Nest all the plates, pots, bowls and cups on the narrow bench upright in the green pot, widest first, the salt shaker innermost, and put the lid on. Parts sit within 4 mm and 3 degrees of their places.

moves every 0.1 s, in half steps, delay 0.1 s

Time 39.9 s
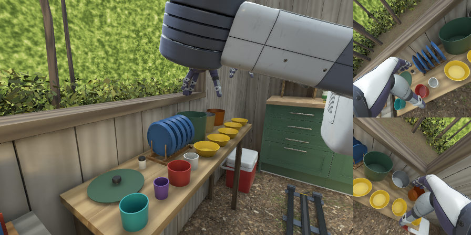C514 R593496501500600500418500557096t515488623i521606624m504606625r487607622l472604602e679498488 L522511401500600500582500443096t515512623i521394624m504394625r487393622l472396602e505481314

hold
B500495500
B500483500
B500468500
B500455500
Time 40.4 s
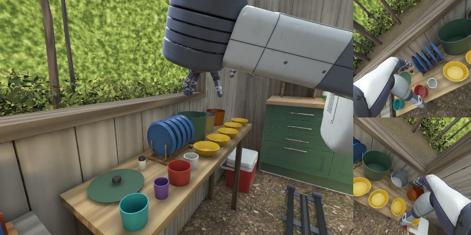C514 R598495508501600500418500557096t515488623i521606624m504606625r487607622l472604602e683498494 L527511408500600501582500443096t515512623i521394624m504394625r487393622l472396602e509481320

B500447500
B500445500
B500449500
B500460500
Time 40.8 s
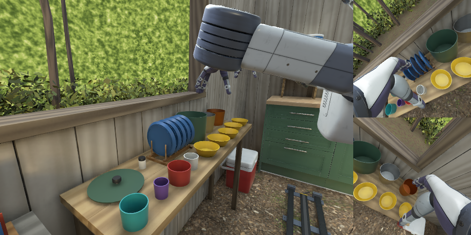C514 R611496527500600500418500557096t515488623i521606624m504606625r487607622l472604602e696498513 L540511427500600500582500443096t515512623i521394624m504394625r487393622l472396602e523481339

B500475500
B500490500
hold
hold
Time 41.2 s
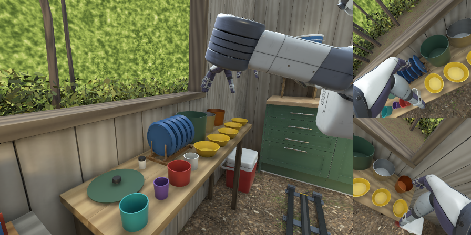C514 R615496532500600500418500557096t515488623i521606624m504606625r487607622l472604602e700498519 L544511432500600500582500443096t515512623i521394624m504394625r487393622l472396602e526481345

hold
hold
hold
hold
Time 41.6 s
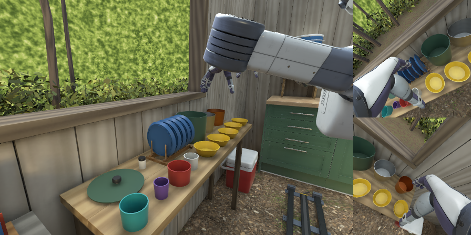C514 R615496532500600500418500557096t515488623i521606624m504606625r487607622l472604602e700498518 L543511432500600500582500443096t515512623i521394624m504394625r487393622l472396602e526481344

hold
hold
hold
hold
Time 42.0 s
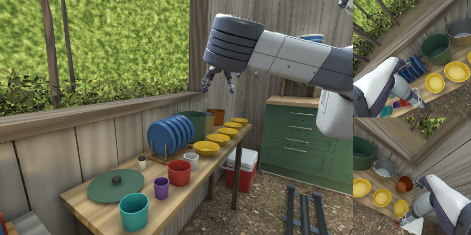C514 R615496532500600500418500557096t515488623i521606624m504606625r487607622l472604602e700498518 L543511432500600500582500443096t515512623i521394624m504394625r487393622l472396602e526481344

hold
Lr500502500
Li501500500m501500500r500520501l501508504
Li502500500r501552487l503537506
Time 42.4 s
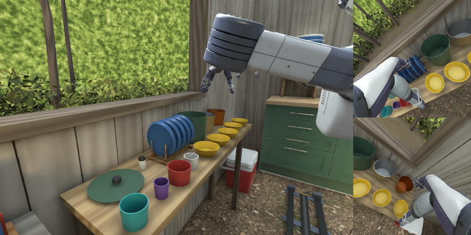C514 R614496531500600500418500557096t515488623i521606624m504606625r487607622l472604602e700498518 L543511432500600500582500443096t515512623i521394624m504394625r488400622l472398603e526481344

Li502500500m502500500r502561457l507561486
Lr502540448l506552460
Lr502513462l504525456
Lr501501488l500503475
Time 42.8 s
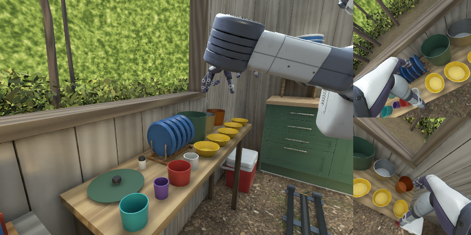C514 R615496532500600500418500557096t515488623i521606624m504606625r487607622l472604602e700498518 L543511432500600500582500443096t515512623i523394624m506394625r490460571l479462571e526481344

Lr500500498l500500492
Lr500500498l501500498
Rr500499500 Lr500500497l500500496
Ri501500500m501500500r500480501l501492504 Ll500499497
Ri502500500m502500500r501448487l503463506 Ll500500498
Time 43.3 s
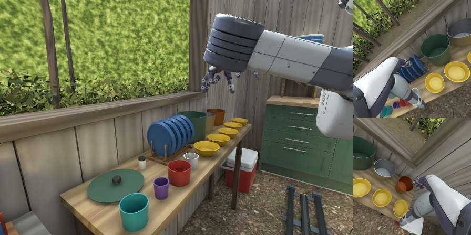C514 R615496532500600500418500557096t515488623i521606624m504606625r487601622l472602603e700498518 L543511432500600500582500443096t515512623i523394624m506394625r490460567l479461560e526481344

Ri502500500r502438457l507439486
Rr502460447l506448460
Rl504475456
Rr501499488l500497475
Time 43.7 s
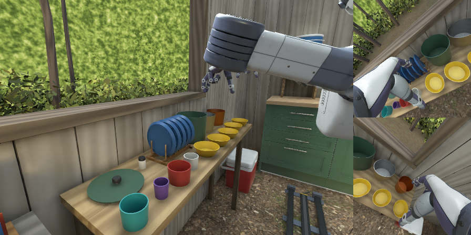C514 R615496532500600500418500557096t515488623i523606624m506606625r490540571l479538571e700498518 L543511432500600500582500443096t515512623i523394624m506394625r490460566l479461560e526481344

Rr500500498l500500492
Rt500505501i500493501m500494500r500500497l500501495 Lt500495501i500507501m500506500
R494500499t500512501i500485501m500488500 L498500504496504503500t500488501i500515501m500512500
R487500500499500502500t500513501i501486501m500488500 L494500511493508505500t500487501i501514501m500512500
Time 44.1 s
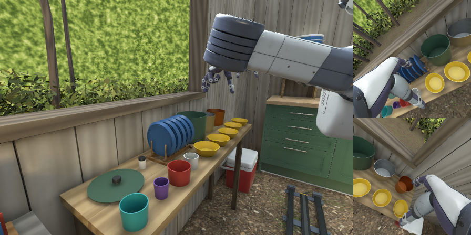C514 R614496531500600500418500557090t515494624i523597626m506600625r490540567l478539560e700498518 L543511432499600499581500442090t515506624i523403626m506400625r490460566l479461560e526481345

R472502501496500503500t500513500i501489500m500488500 L488506519487514511500t500487500i501511500m500512500
R462506503494500503500t500512500i500489500m500488500 L483514523481522515500t500488500i500511500m500512500
R454514501494500503500t500513500i500489500m500488500 L484522526477526517500t500487500i500511500m500512500
R454518501495500504500t500513500i500489500m501488500 L485530524475528518500t500487500i500511500m500512500
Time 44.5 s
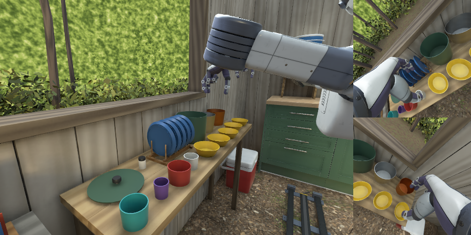C514 R608497531498600497418500557062t515508624i524583626m506586625r490540566l478539560e694499520 L540513435491599490574499433062t515492624i524417626m506414625r490460566l479461560e527480350

R455520499495500504500t500511500i500488500m501488500 L488534523476528519500t500489500i500512500m500512500
R457522500495500504500t500509500i500487500m500488500 L489534521476526519500t500491500i500513500m500512500
R457524500494500503500t500509500i500494500m500488500 L489534521476526519500t500491500i500506500m500512500
R455524499494500503500t500509500i500494500m500495500 L489536521475528521500t500491500i500506500m500505500
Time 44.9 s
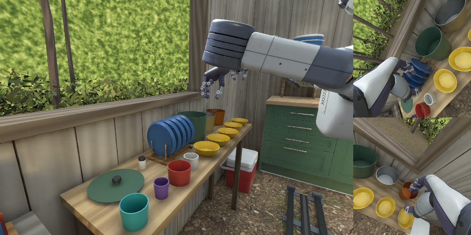C514 R599501531496600493418500557033t515521624i524568626m506571626r490540566l478539560e688501521 L537519439475594476560495420033t515479624i524432626m506429625r490460566l479461560e527480357

R457524500495500506500t500503500m500496500 L487536520475528521500t500497500m500504500
R455524499495500506500t500504500m500498500 L489536521476528519500t500496500e507494529
R457524500495500504500t500505499i499496499m500495499r500500499l501500499 L489534521475528518500t500495499i499504499m500504499r500499499l500500499e507496529
R457522500495500504500t500502500i500500499m500499500r500501500l501500500 L487534520476528519500t500498500i500500499m500501500e507500529
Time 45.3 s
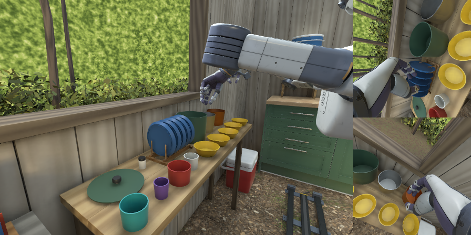C514 R590506531493599489418500557021t515528625i524564626m506565625r490540566l478539560e683503522 L534526443457584466545487412022t515472625i524436626m506435625r490460566l479461560e529480364

R457522500495500504500i500501500r500501500 L488536519476528519500i500499500
R455522499493500505500r500500501 L488536519476526519500
R454522501 L488536519476528519500
R454522501495502504500 L488538519475528518500l500500501
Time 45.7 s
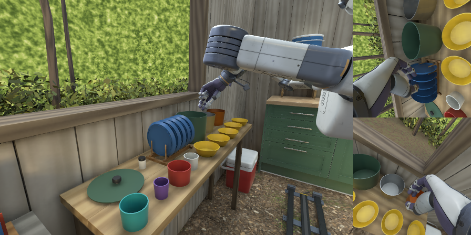C514 R580511530490598484418500557020t515529625i524565626m506564625r490540566l479539560e676506522 L530534447438569462528475407020t515471624i524435626m506436625r490459566l478461559e530481370

R454522501495500504500 L488538519475528518500
R455522499493500505500 L488536519476528519500
R457520500495500506500 L487536516476526519500
R460518499495500504500 L490532515477524517500
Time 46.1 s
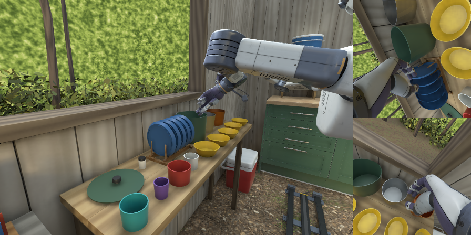C514 R572515530487597481418501557020t515529625i524565626m506564625r490540567l479539560e670508522 L527540451424555465515462409020t515471624i524435626m506436625r490459566l478461560e532483375

R470512500496500503500 L492524511485518512500
R479508500 L494516508491514509500
R491504500 L496508503
hold
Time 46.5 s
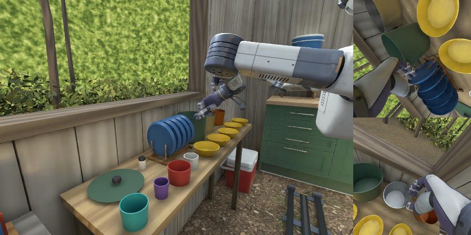C514 R566517530486597479418500557020t515529625i524565626m506564625r490540567l479539560e666509521 L525544453416544469508454412020t515471624i524435626m506436625r490459566l478461560e532484378

L502500501500500500500
hold
L500500500
L498500499
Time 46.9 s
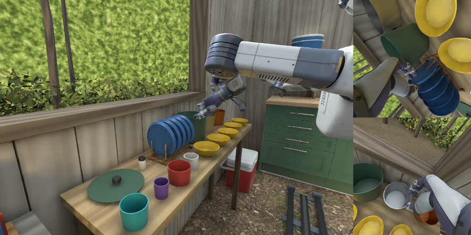C514 R566517530485597479418500557020t515529625i524565626m506564625r490540567l479539560e666509521 L525544453416544469508454412020t515471624i524435626m506436625r490459566l478461560e532484378

L495504497
L488508496
L483514493e496502491
L477520492e496502491
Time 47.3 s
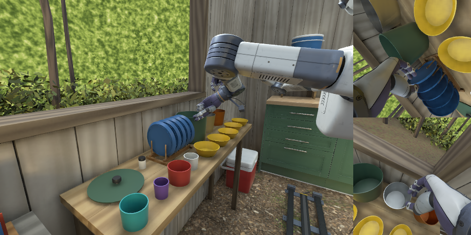C514 R566517530485597479418500557020t515529625i524565626m506564625r490540567l479539560e666509521 L523546452416544469508454412020t515471624i524435626m506436625r490459566l478461560e532484377

L475522491e493508487
L475522491
L475522491
L478518491t500495500i500506500m500505500
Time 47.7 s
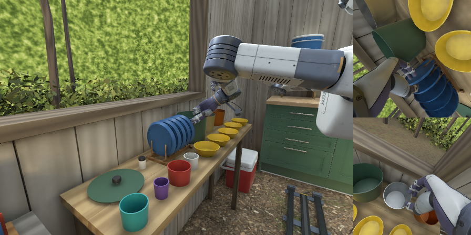C514 R566517530485597479418500557020t515529625i524565626m506564625r490540567l479539560e666509521 L518550450416544469508454412020t515471624i524435626m506436625r490459566l478461560e530486374

L487512495
L494506499t500495500i500506500m500506500
Lt500495500i500506500m500505500
Lt500495500i500506500m500505500
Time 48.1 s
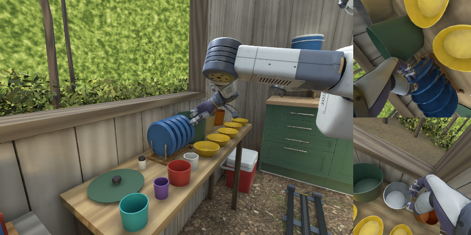C514 R566517530485597479418500557020t515529625i524565626m506564625r490540567l479539560e666509521 L516552450416544469508454412007t515465625i524443626m506443626r490459566l478461560e530487373

Lt500495500i500506500m500506500
Lt500495500i500505500m500506500
L500498500t500496499i499503499m500502499
L500488500t501488495i498506497m500504497r500500498l501499498
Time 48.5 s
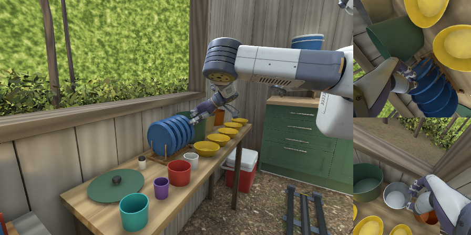C514 R566517530485597479418500557020t515529625i524565626m506564625r490540567l479539560e666509521 L516552450416544469508454412000t515462625i524447626m506447626r490459566l478461560e530487373

L500472500t502481492i497509496m499507495r500500497
L501446498t502480492i498510496m499508495l501499497
L500422500m499510495r500500497e503458486
R500498500 L501410503504496497500r500500497l500500498e507450488
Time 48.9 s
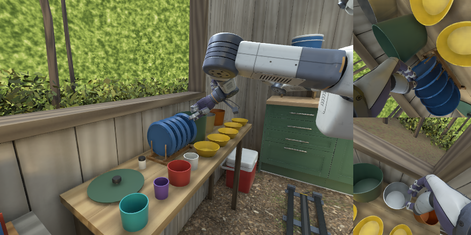C514 R566517530485597479418500557020t515529625i524565626m506564625r490540567l479539560e666509521 L516540450416545469508454412000t514460624i524449625m506447625r490459562l479460557e530482371

L503410508508490493500r500500497l500500498e509454491
Re504494502 L505414516517480484500r500500497l500500498e508466497
L505420525526472477500e509478505
L507428533533464472500t504480492r500499497l500499498e509482509
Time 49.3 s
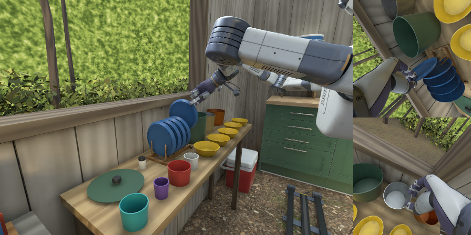C514 R566517530485597479418500557020t515529625i524565626m506564625r490540567l479539560e667508522 L518523453427559464517465408000t514460624i524449625m506447625r490459559l479460554e532475370

L508436536536458469500
L511446540540456467500
L512458545542458468500r499499499l500499498
L513470548542458468500
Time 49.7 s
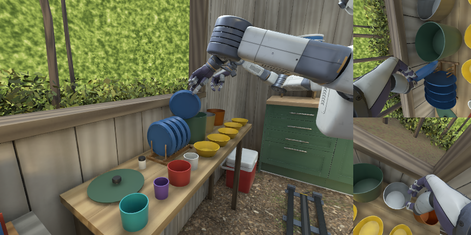C514 R566517530486597479418500557020t515529625i524565626m506564625r490540567l479539560e667508522 L521514462455583467539485409000t514460624i524448626m506446626r490458557l478459552e534474374

L515482553540458467500
L518492557540458467500
L519502562540458467500t505481493i496512495r500499499e509518530
L520504560539458469500
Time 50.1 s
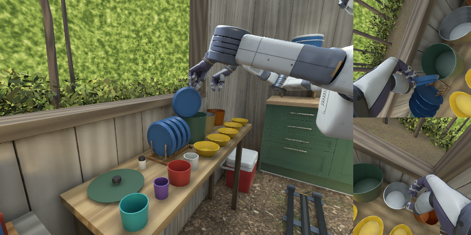C514 R566517530486597479418500557020t515529625i524565626m506564625r490540567l479539560e667508522 L526513474484597483563497423000t513459624i524446626m506446626r490457556l478458551e535477381

L519504558535462471500t506482493i496515494
L514502541529472479500
L508500527519480485500
L503500511511490492500i496510496m500511494
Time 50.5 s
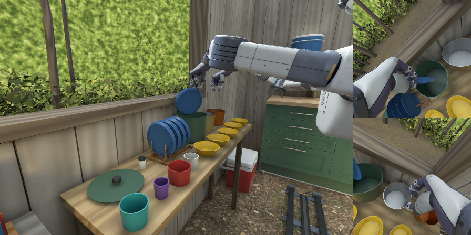C514 R566517530486597479418500557020t515529625i524565626m506564625r490540567l479539560e667508522 L529514483500600499576500436000t514459624i525449625m506447626r490457556l478458551e537481385

hold
hold
L498504504503500499500
L496510507507500495500
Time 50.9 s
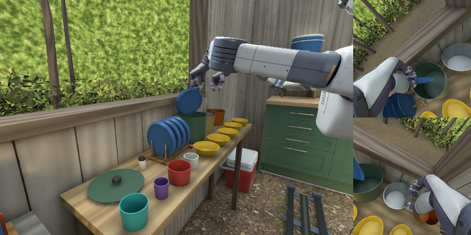C514 R566517530485597479418500557020t515529625i524565626m506564625r490540567l479539560e667508522 L529514483501600502577500436000t515459624i524448626m508447626r490457556l478458551e536482385

L493520512514500487500
L489532517521500482500
L486544518522500480500t506483493i497512495
L490554515520502483500
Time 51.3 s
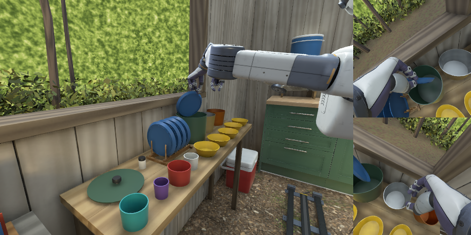C514 R566517530485597479418500557020t515529625i524565626m506564625r490540567l479539560e667508522 L527520487512598513577500436000t515459624i524448626m508447626r490457556l478458551e534489382

L494566511515500490500e487546482
L499578506507500495500e492542489
L499588502e495542493
L500590500
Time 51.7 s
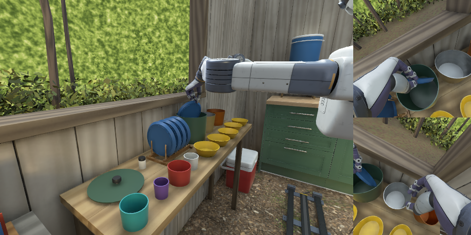C514 R566517530485597479418500557020t515529625i524565626m506564625r490540567l479539560e667509522 L527538489517597520576500436000t515459624i524448626m508448625r490457556l478458551e532499380

L501584498
L505574494t505488495i498509496m498508495
L511556488t506487495
L516542483t506484494i497509496m498509495
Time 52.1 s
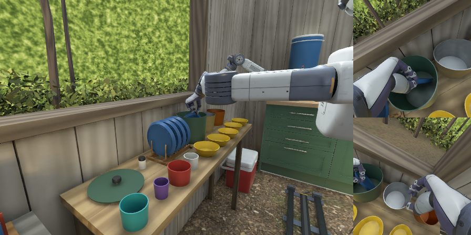C514 R566517530485597479418500557020t515529625i524565626m506564625r490540567l479539560e667509522 L528550487517597520576500436000t515460624i524448626m507448625r490457556l478458551e531507378

L517536484t506482493i497510496m498509495
L516536486498500499500t506481492
L515536492495500493500e502508501
L515536497490500488500
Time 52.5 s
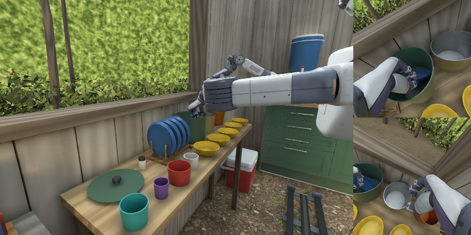C514 R566517530485597479418500557020t515529625i524565626m506564625r490540567l479539560e667509522 L532558484519596518577497436000t517461624i524449626m506449624r490457556l478458551e531510376

L512536502484500483500
L513536505480500478500
L511534506477500474500t503479492m500506497
L508532506477500474500t502483494i498507497m500503498
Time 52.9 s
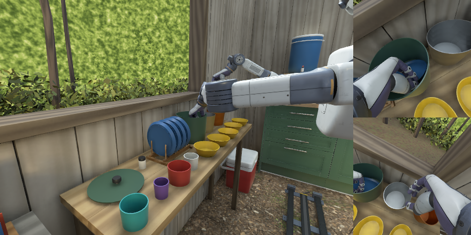C514 R566517530486597479418500557020t515529625i524565626m506564625r490540567l479539560e667508522 L535565485532595507575479437000t518463625i523449625m506451622r490457556l478458551e534512382

L503520506484500483500t500493498i499502499m500500501
L502510505492500489500t500499499i500498500m500498501
L499504502496500495500t500501499i500496500m500495501
Lt500503499i500494500m500493501
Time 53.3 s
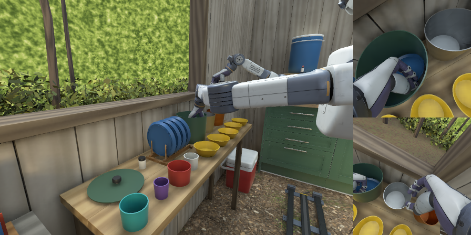C514 R566517530486597479418500557020t515529625i524565626m506564625r490540567l479539560e667508522 L535567485541591500572468439002t518465625i523447625m506449623r490457556l478458551e536513386

Lt498504499i500491500m500492501r500502504l501502502
Lt498502500i500493500m500494501r500501504l501503503
Lt498500500m500496501r500502507l500502505
L497494501
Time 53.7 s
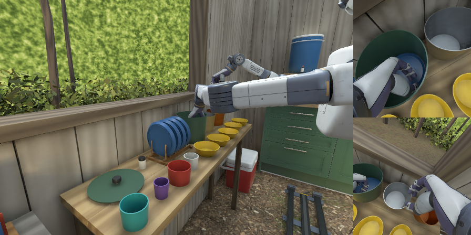C514 R566517530485597479418500557020t515529625i524565626m506564625r490540567l479539560e667508522 L535567485541591499572467439013t516468624i523439625m506441625r490459562l478461555e537513387

L495486502497500501500m500498501r500500503l500500503
L490472502493502505500r500500502
L486454501489506512500r500500502l501500502
L487434500492506520500r500500502
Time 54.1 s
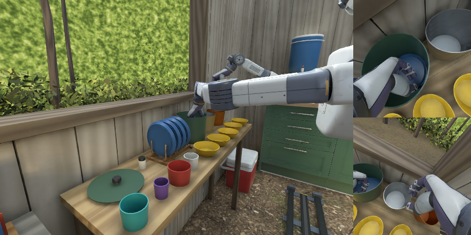C514 R566517530486597479418500557020t515529625i524565626m506564625r490540567l479539560e667508522 L533562485537593495573467439014t515468624i523439625m506439625r490460565l478461558e537509389

L488420496495506527500l501500502e497440505
L492420489497508532500t500503500i500497500m500497500r500500501e493438496
L491424482495512536500l500500501e493440487
L492440473489522535500
